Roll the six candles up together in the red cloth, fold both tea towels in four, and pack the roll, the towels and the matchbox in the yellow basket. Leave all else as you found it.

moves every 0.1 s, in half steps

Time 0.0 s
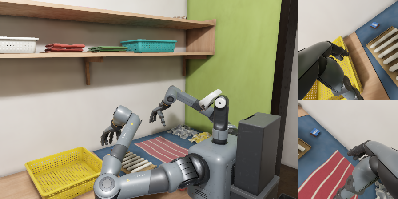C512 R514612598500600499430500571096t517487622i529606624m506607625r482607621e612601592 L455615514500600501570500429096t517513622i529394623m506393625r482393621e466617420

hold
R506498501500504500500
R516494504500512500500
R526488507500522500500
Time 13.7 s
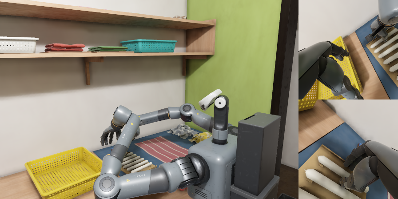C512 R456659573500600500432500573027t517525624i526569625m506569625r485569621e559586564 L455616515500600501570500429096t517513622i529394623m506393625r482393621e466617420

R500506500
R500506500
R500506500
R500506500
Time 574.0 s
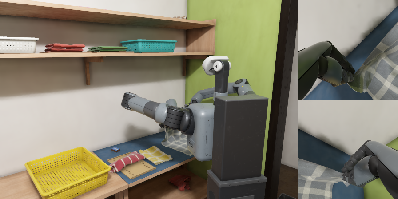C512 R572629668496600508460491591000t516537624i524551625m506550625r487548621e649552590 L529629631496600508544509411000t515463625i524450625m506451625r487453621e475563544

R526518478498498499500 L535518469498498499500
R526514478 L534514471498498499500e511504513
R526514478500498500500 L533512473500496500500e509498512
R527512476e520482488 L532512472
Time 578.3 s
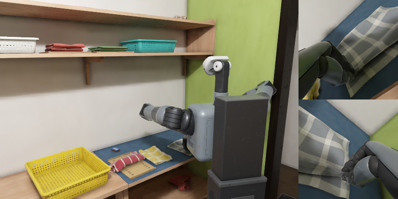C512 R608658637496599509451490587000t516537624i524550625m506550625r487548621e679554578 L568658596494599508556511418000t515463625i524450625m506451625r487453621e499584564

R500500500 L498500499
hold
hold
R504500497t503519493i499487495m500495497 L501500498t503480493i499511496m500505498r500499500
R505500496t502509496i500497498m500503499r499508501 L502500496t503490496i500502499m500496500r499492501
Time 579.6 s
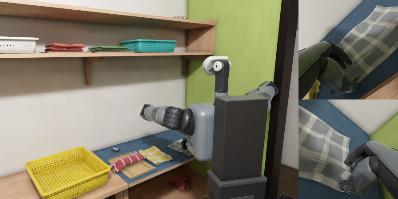C512 R609658635496599509451490587040t517518623i526575625m506575625r485575621e682554576 L569658593494599508556510418040t517482624i526425624m506425624r485425621e500586564

R503500495 L505500496
R504500493 L505500496
R504498493 L503498495
R503498495 L503498495
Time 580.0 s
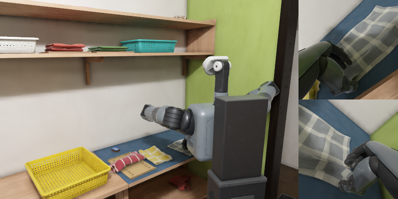C512 R610658633496599509451490587040t517518623i526575625m506575625r485575621e683554575 L570658592494599508556510418040t517482624i526425624m506425625r485425621e501586565

L502500496
hold
hold
hold
R501492498 L501492498
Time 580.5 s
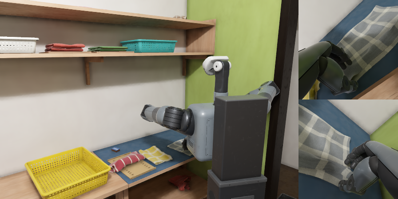C512 R610658633496599509451490587040t517518623i526575625m506575625r485575621e683554575 L571658592494599508556510418040t517482624i526425624m506425625r485425621e501586565

R503482495 L502482496e501486503
R504470493 L503470495
R504460493e506470481 L506460494
R504456493e507470479 L507456492
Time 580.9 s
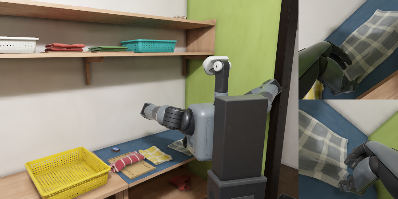C512 R611653632496599509451490587040t517518623i526575625m506575625r485575621e684550572 L571653591494599508556510418040t517482624i526425624m506425625r485425621e501583565

R505458491e515480476 L505458491
R506468494e519492478 L504468493
R505480496e516500484 L505478496
R501490498499498502500 L503488499
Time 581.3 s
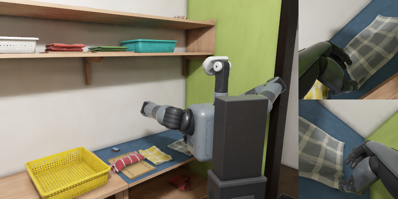C512 R612645630496599509451490587040t517518623i526575625m506575625r485575621e688548567 L573645589494599508556510418040t517482624i526425624m506425625r485425621e501581565

hold
R500498500500500500500
hold
R498500499
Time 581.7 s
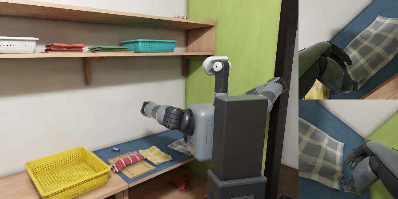C512 R612644630495599509451490587040t517518623i526575625m506575625r485575621e688548567 L573644589494599508556510418040t517482624i526425624m506425625r485425621e501580565

hold
hold
R500500500500506500500t500497500i500502500m500503500r500503500 L496500503500510500500t500503500i500497500m500497500r500497500
R499500497498510499500t500495500i500505500m500505500r500505500 L494500503498522499500t500505500i500495500m500495500r500495500
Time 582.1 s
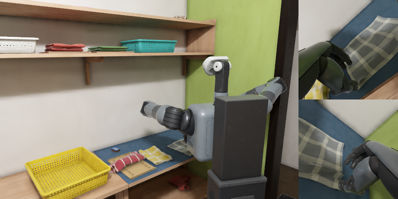C512 R612645630495599509453490587041t517518623i526576625m506576625r485576621e688548567 L572644590494599508554510416041t517482624i526424624m506425625r485424621e500580565

R498498492498512499500 L489498508498526499500
R494498490498512499500 L483498511498524499500
R493500487498512499500 L478500515498524499500
R493500484498512499500 L476500519498524499500e458474472
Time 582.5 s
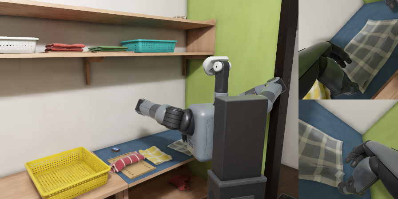C512 R611645628497600508461491592050t517514623i527580625m506580625r484580621e688548568 L569644592496600508537509408049t517486624i527420624m506420625r484420621e492576561

R490498481500512500500 L472500521498524499500
R487498479500512500500 L471498523499524497500
R485498478498512499500 L468500526499526497500
R484500475498512499500 L465500526498526499500
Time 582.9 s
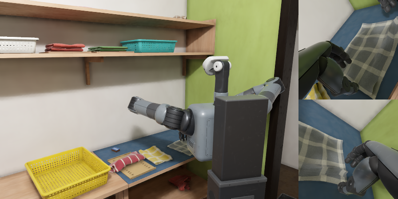C512 R609644624498600507469492595050t517514623i527580625m506580625r484580621e686548569 L563644598498600507519508402050t517486624i527420624m506420625r484420621e482571553

R482500474498512499500 L464500528498524499500
R480500473498512499500 L466500529498524499500
R479500472497514501500 L466500529498526499500
R477500471497514501500 L466502529498526499500
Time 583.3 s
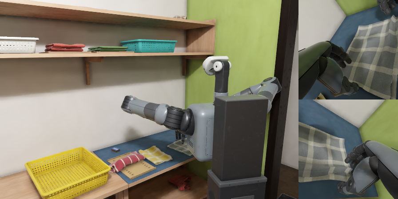C512 R605644618498600506479494598050t517514623i527580625m506580625r484580621e683548572 L555644604500600506499506400050t517486624i527420624m506420625r484420621e474568544

R474500472498514499500 L468502526498528499500e480484466
R472500473498516499500e463496525 L468502526498528499500e483480472
R470500472497518501500 L473502524498528499500
R467500473497518501500 L476504523499528502500
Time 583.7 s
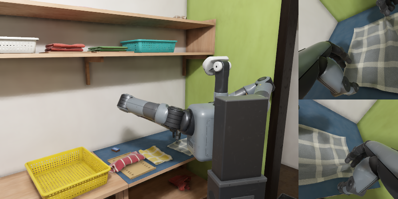C512 R599644612499600505491495599050t517514623i527580625m506580625r484580621e676548578 L548644610501600504478505403050t517486624i527420624m506420625r484420621e471564538

R465504472498518499500 L478506520497530501500
R464504474498518499500 L480504519498530499500
R464504474497520501500 L481504517498530499500
R462502474497520501500 L485506515497530501500
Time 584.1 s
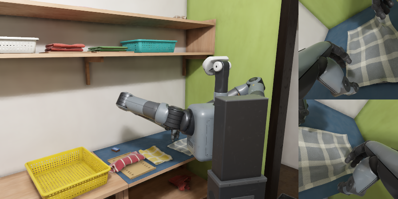C512 R591645606500600503506497600050t517514623i527580625m506580625r484580621e665549584 L544646614502600503456503410050t517486624i527420624m506420625r484420621e470561536

R462504474497520501500 L489506512499530502500
R462506477497520501500 L490508510499528502500
R461508479497518501500 L490510510497528501500e527460522
R461510479498518499500 L492510510497526501500
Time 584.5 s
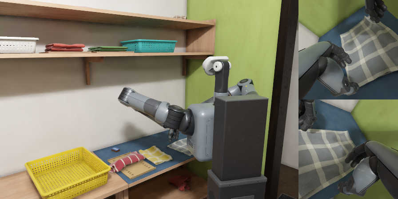C512 R584646601500600501519499598050t517514623i527580625m506580625r484580621e652552589 L542647616501600501440502420050t517486624i527420624m506420625r484420621e474555539

R463510480500518500500 L494510511499524502500e533462527
R465512481499516502500 L493512508499522502500e526478523
R466514483497514501500 L492512507499520502500
R467514486497514501500 L497514505499518502500e510506515
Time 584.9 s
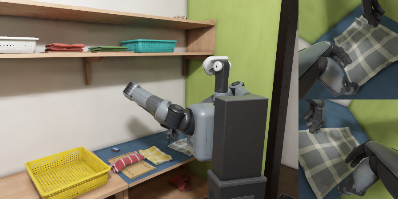C512 R575649596500600500533500594050t517514623i527580625m506580625r484580621e641557592 L540650618501600500425501434050t517486624i527420624m506420625r484420621e480550544

R468516487500514500500 L501516503499516502500e501518510
R470518488500512500500 L499516502499514502500e494528506
R475520488500510500500 L497516501500512500500e490528501
R478518490500508500500 L499516502500510500500
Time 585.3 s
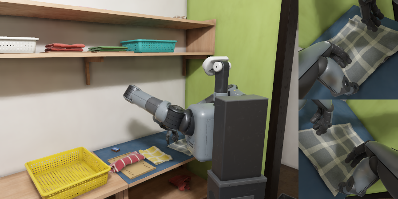C512 R568653594500600500542500591050t517514623i527580625m506580625r484580621e632562592 L540653619500600500418500442050t517486624i527420624m506420625r484420621e479555545

R482516492500508500500 L501514503500508500500
R485514494499508502500 L499512502500508500500
R490512497501508503500 L500508500500508500500
R494508499502506501500 L500506500500506500500
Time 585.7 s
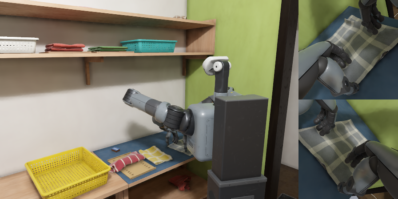C512 R565656593499600500547501588050t517513623i527580625m506580625r484580621e627565592 L540656619500600500415500448050t517486624i527420624m506420625r484420621e478559546

R496502498500504500500 L500502500500504500500
hold
hold
R502500501
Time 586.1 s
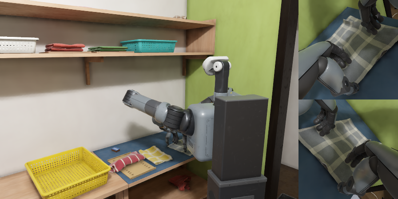C512 R564656592499600500549501587050t517513623i527580625m506580625r484580621e626566592 L540657619500600500414500449050t517486624i527420624m506420625r484420621e478560546

hold
hold
R499504502 L500504500
R499510502501500498500 L501508498
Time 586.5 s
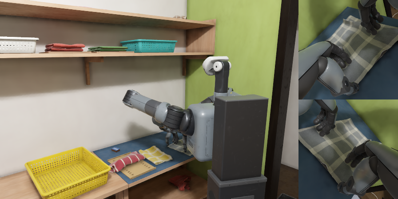C512 R564657593499600500549500587050t517513623i527580625m506580625r484580621e626566592 L540657619500600500414500449050t517486624i527420624m506420625r484420621e478561546

R497516501 L502512496501500498500
R497518501 L500516496
R497516501 L499514497501500498500
R499512502 L499510497
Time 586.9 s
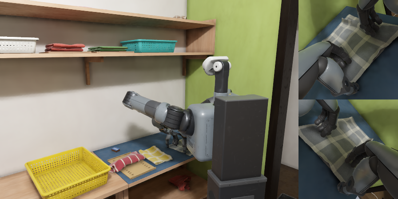C512 R564661593500600500549500587050t517513623i527580625m506580625r484580621e624568592 L540660619501600500414501449050t517486624i527420624m506420625r484420621e477562546

hold
R500500500502500501500
hold
L500500500
hold
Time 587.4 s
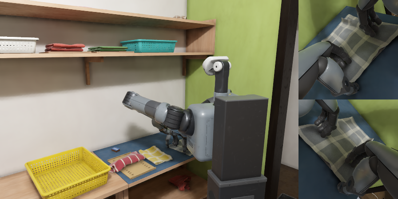C512 R564661593500600501549499587050t517513623i527580625m506580625r484580621e624569592 L540661619501600500414501449050t517486624i527420624m506420625r484420621e477563546

R500502500
R500504500 L500504500
R500506500 L500506500
R500506500 L500506500
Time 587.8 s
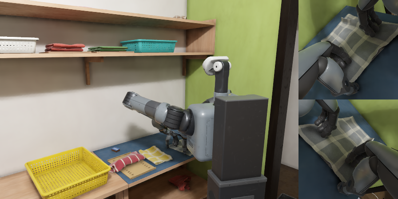C512 R564662593500600501549499587050t517513623i527580625m506580625r484580621e624569592 L540661619501600501414501449049t517486624i527420624m506420624r484420621e477563546

R500508500 L500506500
R500508500 L500506500
R500508500 L500508500500500500500i500500501
Lm500499501
R500508500
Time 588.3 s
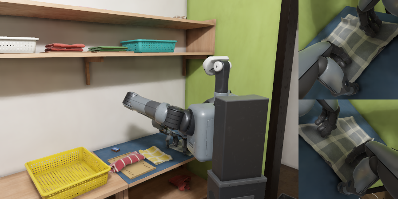C512 R564662593500600502549499587050t517513623i527580625m506580624r484580621e623570592 L540661619502600501414502449049t517487624i526421625m506421624r484420621e477564547

Li500499500
Li500498500m500498500
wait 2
R502508501t500506501i500495500m500496501r500496500 Lt500495500i500504500m500504500r500504500
R503508504t500506500m500495500r500495500 L502508501i500505500r500505500
R503508504i500495500m500495500r500495500 L505508503t500495500m500505500r500505500
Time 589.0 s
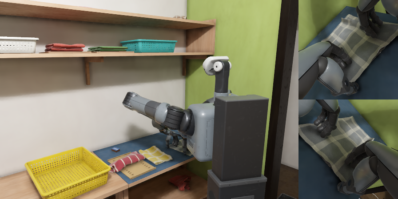C512 R564662594500600501549499587047t517514624i526577625m506578625r485576621e624570592 L540661619502600501414502449045t516485624i526423625m506423624r485424621e477564547

R503508506i499494500m500495500r500495500 L505508503t500495500i500505500m500505500r500505500
R503506506t500505500m500495500r500495500 L505508503i500505500m500504500r500505500
R504506505t500505500i499494500m500495500r500495500 L505508503t500495500i500505500m500504500r500505500
R504506505t500504500i499494500m500495500r500495500 L504508505i500505500m500504500r500505500
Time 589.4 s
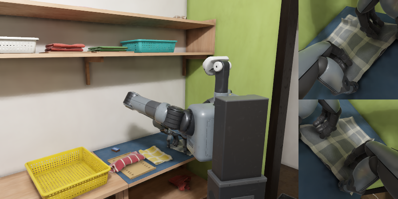C512 R564662595500600502549499587037t516518624i526572625m506572624r485570621e625569592 L542661619502600501414502449038t516484624i526428625m506429624r485430621e478564548

R504508505t500505500i499494500m500495500r500495500 L503508504t501494500i500505500m500504501r500505500
R504508505t500505500i499493500m500495500r500495500 L503508504t501494500i499505500m500504501r500505500
R504506505t500505500i499493500m500495500r500495500 L504508505t501493500i499506500m500505500r500505500
R504508505t500506500i499493499m500495500r500495500 L504508505t500494500i499506500m500505500r500505500
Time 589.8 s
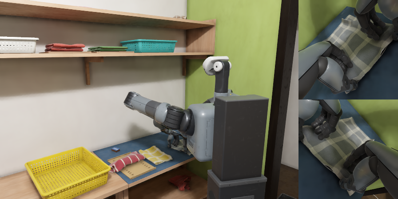C512 R565662596499600502549499587026t516524624i525566625m506566624r486564621e625569592 L543661620502600501414502449029t517479624i525434625m506434625r486436621e479564548

R504508505t500506500i499492499m500495500r500495500 L504508502t500493500i499506500m500505500r500505500
R505508503t500506500i499493499m500495500r500495500 L504508502t500492500i499506500m500505500r500505500
R504508505t500508500i499494500m500495500r500495500 L504508505t500492500i499507500m500505500r500505500
R506508506t500509499i499494500m500495500r500495500 L504508505t500492499i499507499m500505500r500505500
